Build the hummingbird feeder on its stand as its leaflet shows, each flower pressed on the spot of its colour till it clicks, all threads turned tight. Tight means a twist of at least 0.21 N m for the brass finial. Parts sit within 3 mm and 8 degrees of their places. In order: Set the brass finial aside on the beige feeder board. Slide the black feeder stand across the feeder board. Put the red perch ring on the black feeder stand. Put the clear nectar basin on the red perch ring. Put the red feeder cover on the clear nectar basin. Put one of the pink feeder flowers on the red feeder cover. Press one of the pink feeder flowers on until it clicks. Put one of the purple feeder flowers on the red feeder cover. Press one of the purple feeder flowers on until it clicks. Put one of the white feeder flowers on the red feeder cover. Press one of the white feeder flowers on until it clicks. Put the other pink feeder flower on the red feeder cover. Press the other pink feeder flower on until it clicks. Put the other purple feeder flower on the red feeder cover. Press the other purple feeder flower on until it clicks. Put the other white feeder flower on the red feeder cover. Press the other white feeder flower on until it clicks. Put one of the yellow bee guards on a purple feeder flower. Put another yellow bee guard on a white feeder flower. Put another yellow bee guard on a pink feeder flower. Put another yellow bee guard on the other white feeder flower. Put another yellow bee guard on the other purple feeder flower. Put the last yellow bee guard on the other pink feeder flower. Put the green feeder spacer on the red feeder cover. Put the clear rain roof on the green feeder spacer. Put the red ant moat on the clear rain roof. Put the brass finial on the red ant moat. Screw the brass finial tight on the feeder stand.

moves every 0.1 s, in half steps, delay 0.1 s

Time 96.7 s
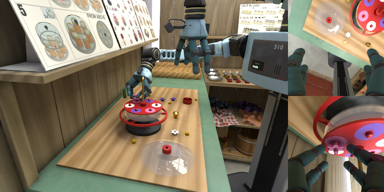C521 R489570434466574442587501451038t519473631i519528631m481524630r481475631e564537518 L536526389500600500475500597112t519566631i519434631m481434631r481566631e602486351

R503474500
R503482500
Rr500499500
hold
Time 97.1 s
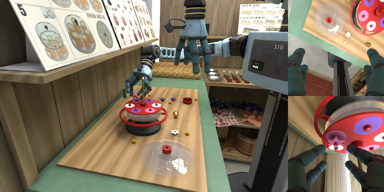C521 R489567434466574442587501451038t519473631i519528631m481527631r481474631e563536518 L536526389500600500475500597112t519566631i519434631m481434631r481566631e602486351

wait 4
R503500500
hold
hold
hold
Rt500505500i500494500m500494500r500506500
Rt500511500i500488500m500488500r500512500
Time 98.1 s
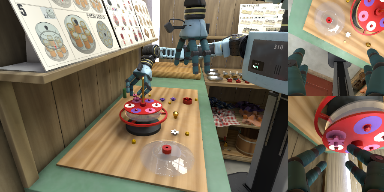C521 R489567435466574442587501451038t519473631i519528631m481527631r481473631e563536519 L536526389500600500475500597112t519566631i519434631m481434631r481566631e602486351

Rt500511500i500488500m500488500r500512500
Rt500505500i500494500m500495500r500505500
Rt500508497i500487495m500486495r500513495
Rt500504500i500496500m500496500r500504500
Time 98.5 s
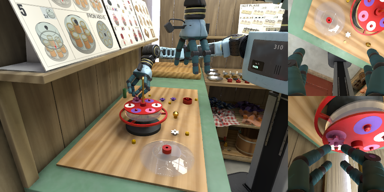C521 R489567435466574442587501451017t519484631i519517631m481516631r481484631e563536519 L536526389500600500475500597112t519566631i519434631m481434631r481566631e602486351

Rt500510497i500485494m500484494r500516494
Rt500500502i500502502m500502502r500498502
R503500500t500507497i500488495m500487495r500512495
R501506499t500496502i500506503m500506502r500494502
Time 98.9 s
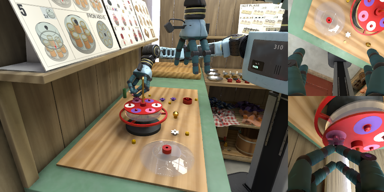C521 R489567435466574442587501451001t519490630i519508628m481508629r481492629e563536519 L536526389500600500475500597112t519566631i519434631m481434631r481566631e602486351

R501514499499500499500m500506502r500495502
R501520499i500508503
R501524499t500497501i500506502
Ri500506503
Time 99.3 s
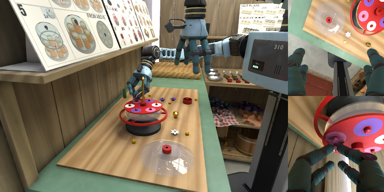C521 R489568435466574441587500451005t519488631i519509629m481512631r481489630e564536518 L536526389500600500475500597112t519566631i519434631m481434631r481566631e602486351

hold
Ri500507503
Rt500498501
Ri500509504
hold
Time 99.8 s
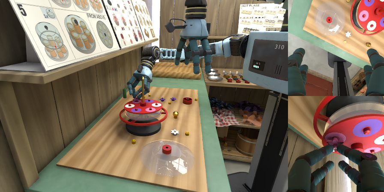C521 R489568435466574441587500450005t518488631i519509629m481512631r481488631e564537518 L537526389500600500475500597112t519566631i519434631m481434631r481566631e602486351

R500508500t501497502i500510504
R501490501i500511505
R505468506t501483501i500526503m500513500r500487500
R513448515t500477500i500531501m500516500r500484500
R526440535t500486499i500521499
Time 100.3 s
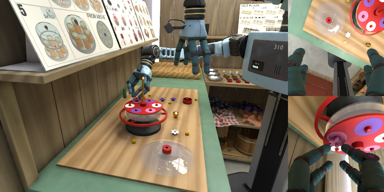C521 R489566435467574442587500450029t519478632i519523633m481518631r481483631e563536518 L536527389500600500475500597112t519566631i519434631m481434631r481566631e602486351

R542452565t500497499i500502498m500507500
R554472586500498500500t500503499i500493499r500497500
R561492604
R566510610i500495500
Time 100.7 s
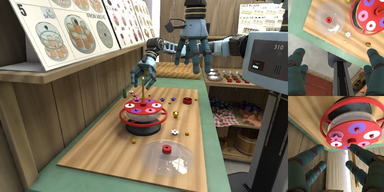C521 R496559446466574442587500450044t519471631i519532631m481528631r481473631e568533528 L536526389500600500475500597112t519566631i519434631m481434631r481566631e602486351

R568518614
R569526613501496499500
R568532611
R568540608
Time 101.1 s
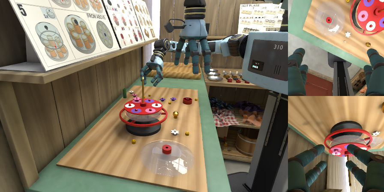C521 R506562465467574441587501451041t519471631i519528631m481528631r481472631e581531544 L536526389500600500475500597112t519566631i519434631m481434631r481566631e602486351

R567544607
R564550607500496497500
R564554607
R561560604
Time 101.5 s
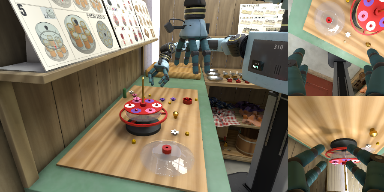C521 R516569480468574441588500452040t519471631i519528631m481528631r481472631e597525555 L536526389500600500475500597112t519566631i519434631m481434631r481566631e602486351

R561566598500498500500
R552570585
R542570565
R526564538
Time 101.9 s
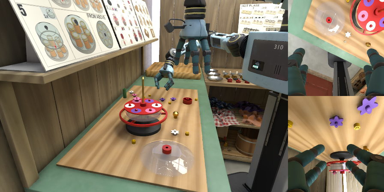C521 R526581498468574440588500453040t519471631i519528631m481528631r481472631e610516559 L536526389500600500475500597112t519566631i519434631m481434631r481566631e602486351

R512554513
R503538497
hold
hold
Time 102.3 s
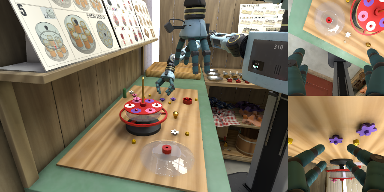C521 R528589501469574440589500454040t519471631i519528631m481528631r481472631e610516559 L536526389500600500475500597112t519566631i519434631m481434631r481566631e602486351

hold
hold
hold
R496510490
R491520481
